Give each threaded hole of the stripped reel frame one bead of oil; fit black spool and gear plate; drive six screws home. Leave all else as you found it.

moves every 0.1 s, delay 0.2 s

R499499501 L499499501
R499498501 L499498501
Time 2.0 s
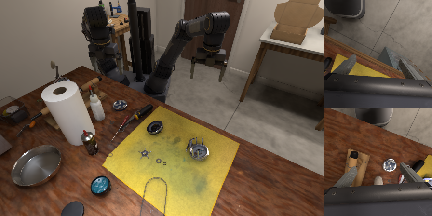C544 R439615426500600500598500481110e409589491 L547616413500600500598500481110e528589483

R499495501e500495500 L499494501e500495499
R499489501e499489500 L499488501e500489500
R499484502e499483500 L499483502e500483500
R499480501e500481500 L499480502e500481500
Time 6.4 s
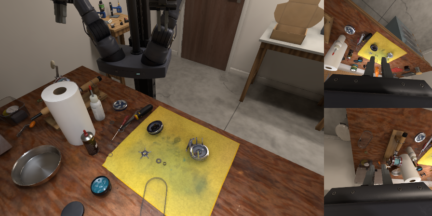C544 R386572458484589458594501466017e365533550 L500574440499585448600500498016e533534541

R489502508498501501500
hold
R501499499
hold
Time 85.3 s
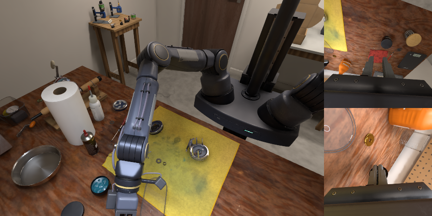C544 R473639272486564424528429435001e493578390 L606581303485594469591500458022e673529373

R503445505500500496500e503484509
R510446510498500490500e500483514
R517451517497501483500e495486520
R523456524497501475500
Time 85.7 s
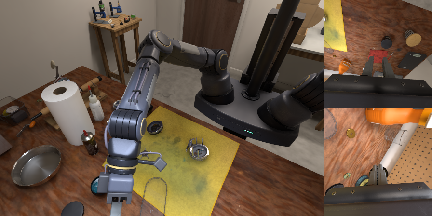C544 R474616273489564424524428435001e494570394 L606581303485594469591500458022e673529373

R529462529497500469500
R532465533498500465500
R533468534501500464500
R533469534503499464500
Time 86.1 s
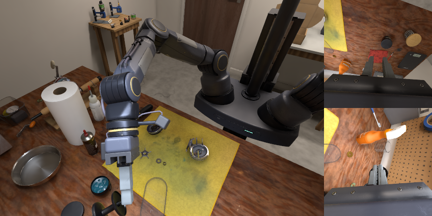C544 R484598283513561422493422438001e491565405 L606581303485594469591500458022e673529373

R533469535505498464500e490503524
R533469536508497465500e492504521
R532469535510496466500
R533467536512495465500
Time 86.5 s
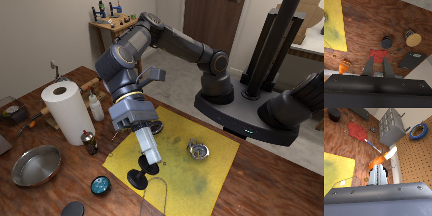C544 R498585298543550425457439434001e487564418 L606581303485594469591500458022e673529373

R533467537513494466500
R532468536515493468500
R529470534516492471500
R518481521510494482500
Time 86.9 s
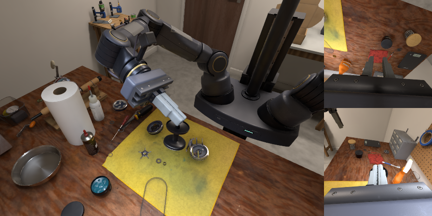C544 R510572311567536435442473424001e486563425 L606581303485594469591500458022e673529373

R506493508504498493500
hold
hold
hold
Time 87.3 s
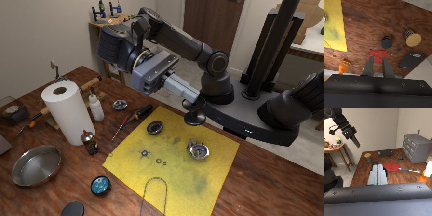C544 R518564321580525446444501417001e486562428 L606581303485594469591500458022e673529373

hold
B497497500
B490489500
B480477500
B471467500
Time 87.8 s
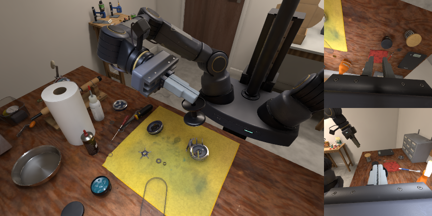C544 R518564321580525446444501417001e486563429 L606581304485594469591500458022e673529374

B465460500
B463458500
B465460500
B469465501
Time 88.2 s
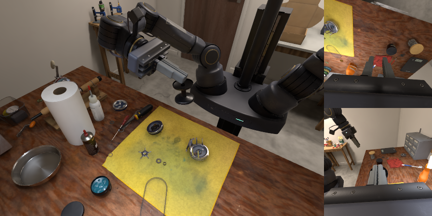C544 R513564341580525446444501417001e482562446 L601581324485594469591500458022e669529391

B478475501
B488486500
hold
R502500498
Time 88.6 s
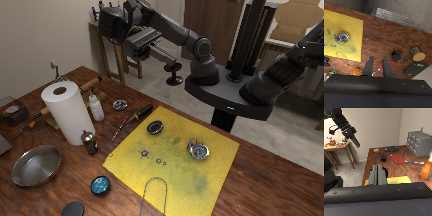C544 R508564359580525446444501417001e477563464 L596581341486594469591500458022e664529410

Re497504500
hold
hold
hold
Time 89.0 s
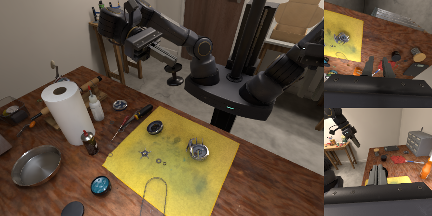C544 R508564358580525446444501417001e476563466 L596581341486594469591500458022e664529411

hold
hold
R504521499 L491508500505493507507
R507542497 L482517499510485514515
R508551496 L478521498513482517500
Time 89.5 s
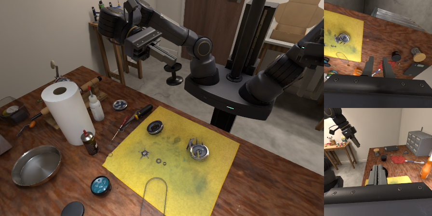C544 R508564358580525446444501417001e476564466 L596581341485594469591500458022e664529411

R509551497e489523499 L478521498514483517522
R509550497e488527498 L478521499515483516500
R509550496 L478520499516483515518
R511547495 L479519499516483514500
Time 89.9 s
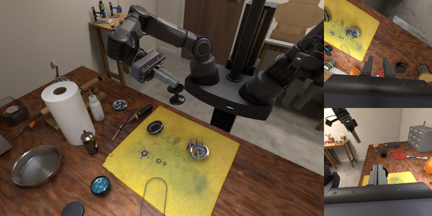C544 R511584357580525446444501417001e472571466 L587589340470593481595527483033e660528407

R513545494 L479520498517483513507
R517536491 L479519498518484512500
R519529488 L479519499519485512507
R513516492 L480519499520485511500
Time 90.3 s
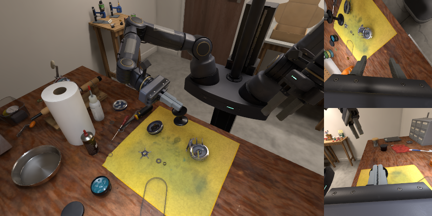C544 R516605354580525446444501417001e468582464 L578598339454589494587546516058e655527400

L480519499520486510507
L479518499521486509500
L479518499522487509507
R501499501 L479518498523488508500
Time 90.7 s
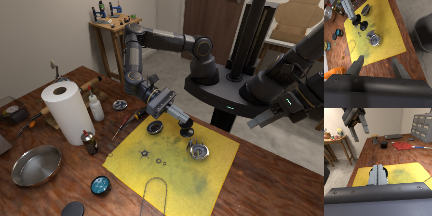C544 R521613350580525446444501417001e467586460 L568607338441580507572549549072e648528390

L480518498523488507506
L479519499524489506500
L480519500524491505505
L480522500522492504500
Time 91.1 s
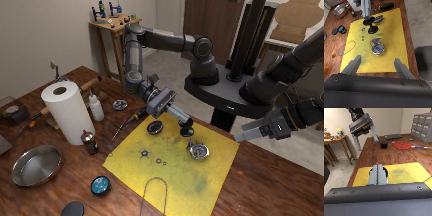C544 R521613351580525446444501417001e467586460 L559615337429568520555534576085e641533377

L481525500520493504504
L483528502515495503500
L486530503508497501500
L489530504
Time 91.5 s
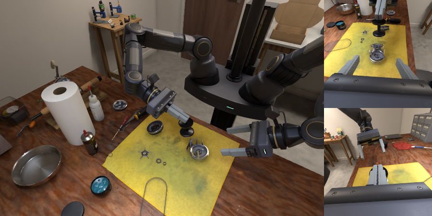C544 R521613351580525446444501417001e467586460 L550625337422554532543509590094e633541363

L491529505501499500500
L495517503
hold
L501499501
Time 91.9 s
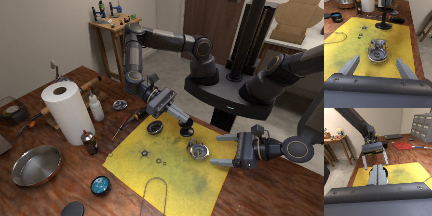C544 R521613351580525446444501417001e467586460 L544639338421550534540502592094e628550355

hold
R502499500 L500500501
R508501496 L493505503
R515504491e501506488 L486510506
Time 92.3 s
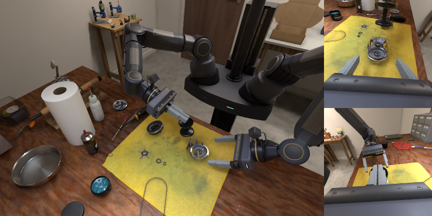C544 R521613351580525446444501417001e467586460 L544640338420550534540502592094e628551354

R518505489e501509485 L483512508
R518505490e502506485 L482512509
R515507492 L483510508
R512509494 L484509508
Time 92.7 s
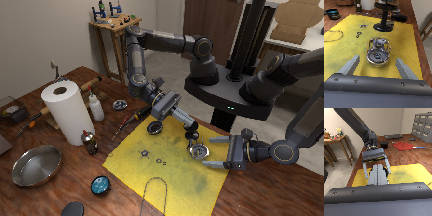C544 R526615347580525446444501417001e468588456 L539644340420550534540502592094e625554352

R508511497 L491506505
R505512499
R503508500
L501499501
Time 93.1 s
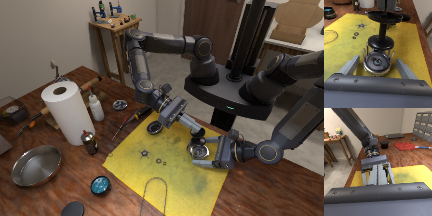C544 R531619344580525446444501417001e468590452 L532648343421550534540502592094e620557350

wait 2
L501499501500500500460
L501499501500500500460
L501499501499500500460
hold
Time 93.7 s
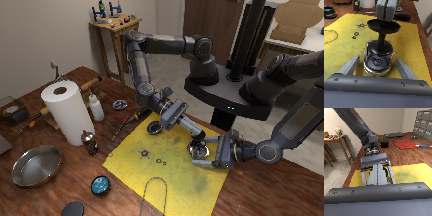C544 R532621344580525446444501417001e468591451 L532648343420550534540502592094e621557350

L500500501500500500460
L500500501500500500460
L501500501500500500490
L501500501500500500490
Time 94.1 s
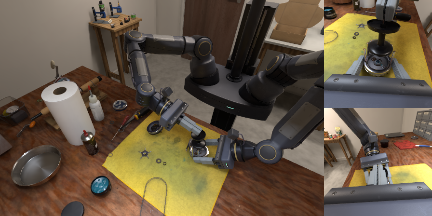C544 R532621344580525446444501417001e468591451 L532648343420551533540502592069e621557350

L500500501500500500490
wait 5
R501504500501500500500
R501509499
R502512499
R503513500
R503513500 L501499501
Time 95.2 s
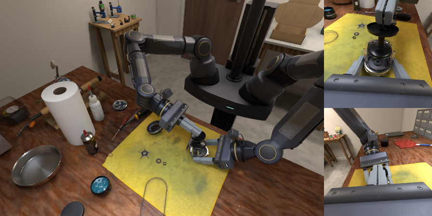C544 R532623343580525446444502417001e468592450 L532648343420551533540502592069e621557350

R502512500
R502509500
R502506500
hold
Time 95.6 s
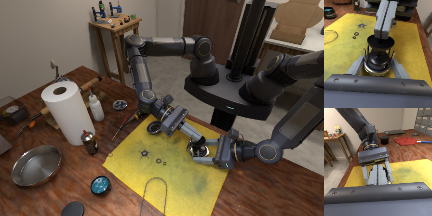C544 R533629343580525446444502417001e468596449 L532648343420551533540502592069e621557350

hold
R500499501
R499498501
R501498502
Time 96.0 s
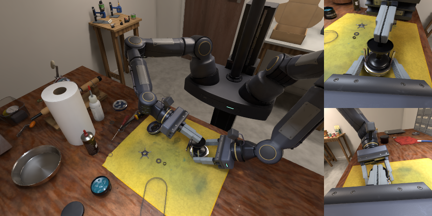C544 R533630343580525446444502417001e468597449 L532648343420551533540502592069e621557350

R502499502
R500500499
R498500497
R501500500
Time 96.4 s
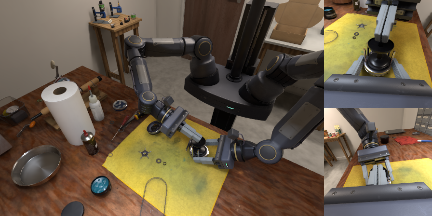C544 R533630343580525446444502417001e468596449 L532648343420551533540502592069e621557350

R503499504
R501499502
R499499498
R501500500e500505498
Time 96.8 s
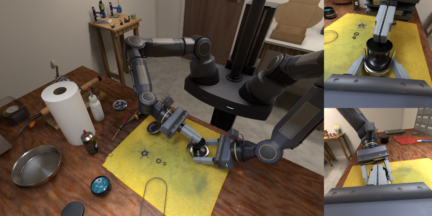C544 R533630343580525446444502417001e468596449 L532648343420551533540502592069e621557350

R503499504
R501499502
R499499498
R501499499
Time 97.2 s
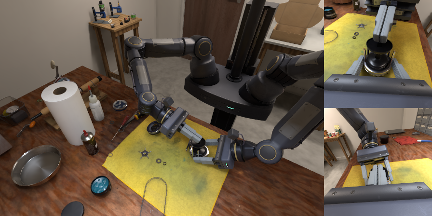C544 R533630343580525446444502417001e468597449 L532648343420551533540502592069e621557350

R503499503
R501499502
R498499498
R501499499
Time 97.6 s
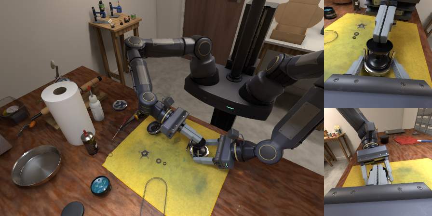C544 R533630343580525446444502417001e468597449 L532648343420551533540502592069e621557350

R504499504
R502500504
R499500500
R499501499
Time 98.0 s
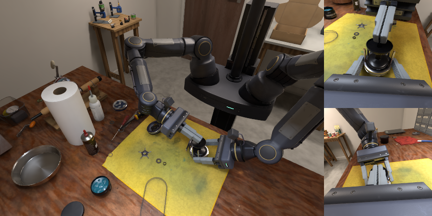C544 R533630343580525446444502417001e468597449 L532648343420551533540502592069e621557350

hold
hold
R500499501
R500497501
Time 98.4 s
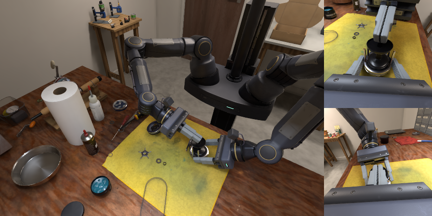C544 R533630343580525446444502417001e468597448 L532648343420551533540502592069e621557350

R500498500
R502501500
R502503501
R501501501
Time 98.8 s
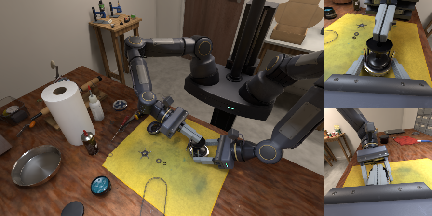C544 R533630342580526446444502417001e468596449 L532648343420551533540502592069e621557350

hold
hold
R500499501
R501497502
R502498503
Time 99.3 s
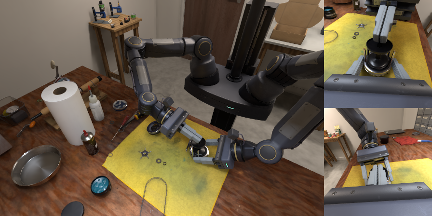C544 R533630342580525446444502417001e468597448 L532648343420551533540502592069e621557350

R502500503
R500501500
R498500497
R500499500
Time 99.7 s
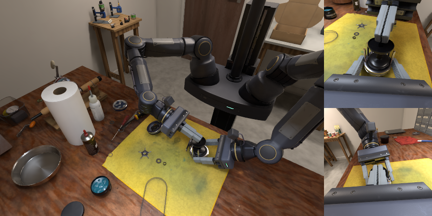C544 R533630343580525446444502417001e468596449 L532648343420551533540502592069e621557350

R502499503
R501499502
R499499498
R500500500
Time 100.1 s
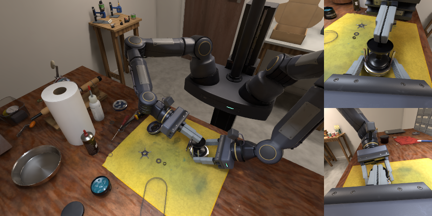C544 R533630343580525446444502417001e468596449 L532648343420551533540502592069e621557350

R502500504
R501499502
R499499498
R500500500
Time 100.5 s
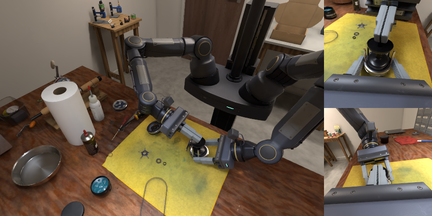C544 R533630343580525446444502417001e468596449 L532648343420551533540502592069e621557350

R502500504
R501499502
R499499498
R500499500
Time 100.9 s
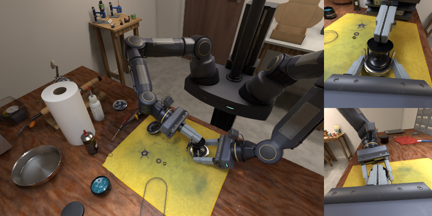C544 R533630343580525446444502417001e468596449 L532648343420551533540502592069e621557350

R502500504
R501499502
R499499498
R500500500
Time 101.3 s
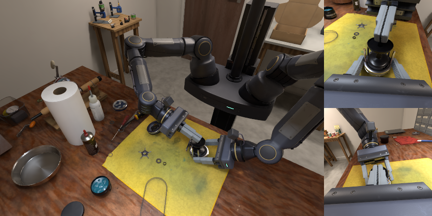C544 R533630343580525446444502417001e468596449 L532648343420551533540502592069e621557350

R502500504
hold
R501500500e500505498
R501501498
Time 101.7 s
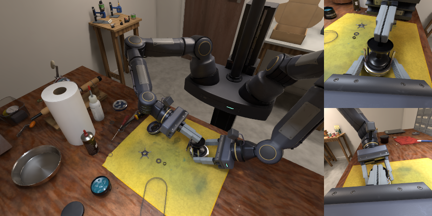C544 R533630343580525446444502417001e468596449 L532648343420551533540502592069e621557350

hold
hold
R500499501
R500497501
R501498500
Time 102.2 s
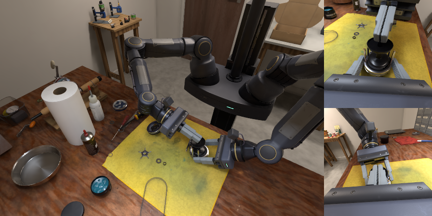C544 R533630343580525446444502417001e468597449 L532648343420551533540502592069e621557350

R502501500
hold
hold
R500499501
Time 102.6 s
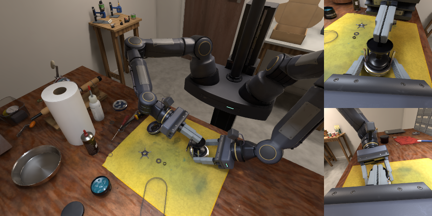C544 R533630343580525446444502417001e468597449 L532648343421551533540502592069e621557350

R499498501
R500499502
R502500503
R501500500
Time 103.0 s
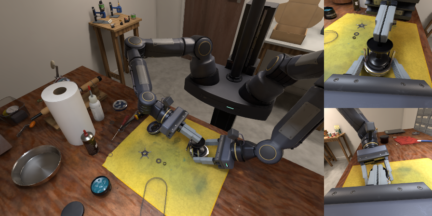C544 R532630343580526446444502417001e468597449 L532648343420551533540502592069e621557350

R499500497
R500500500
R502500504
R501500502
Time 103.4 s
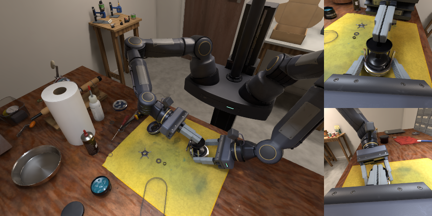C544 R532630342580525446444502417001e468597448 L532648343420551533540502592069e621557350

R499500498
R501500499
R503499503
R502499502
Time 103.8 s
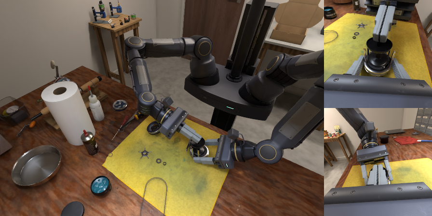C544 R532630342580525446444502417001e468597449 L532648343420551533540502592069e621557350

R499500498
R501500500
R503499503
R502499502
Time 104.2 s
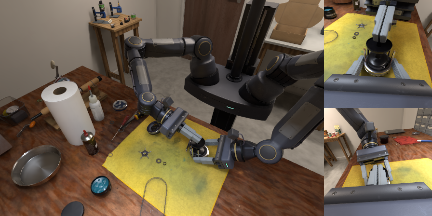C544 R532630342580525446444502417001e468597448 L532648343420551533540502592069e621557350

R499500498
R500500500
R503499503
R502499502
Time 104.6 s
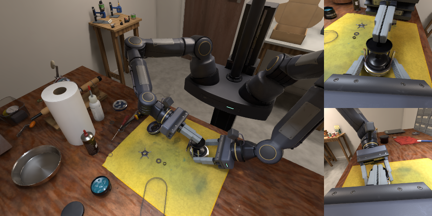C544 R533630342580525446444502417001e468597448 L532648343420551533540502592069e621557350

R499500498
R500500500
R503499503
R502499502
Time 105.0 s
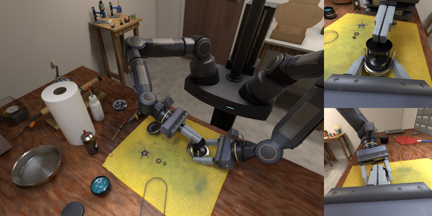C544 R533630342580525446444502417001e468597448 L532648343420551533540502592069e621557350

R499500498
R500500500
R502499503
R502500503
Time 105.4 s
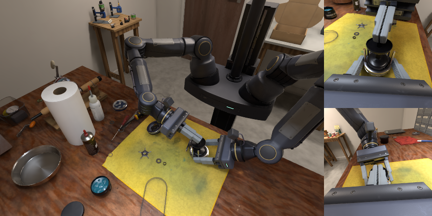C544 R533630342580525446444502417001e468597448 L532648343420551533540502592069e621557350

R500501501
R499501500
hold
R500501500
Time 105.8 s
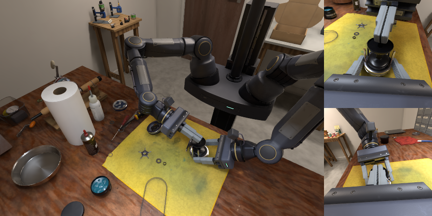C544 R533630343580525446444502417001e468597449 L532648343420551533540502592069e621557350

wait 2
R500498501
R499495501
R500494501
hold
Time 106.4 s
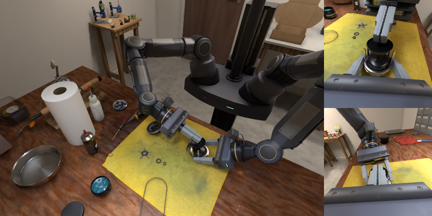C544 R533630343580525446444502417001e468597448 L532648343420551533540502592069e621557350

hold
hold
R501501501
R502502500
R502502500
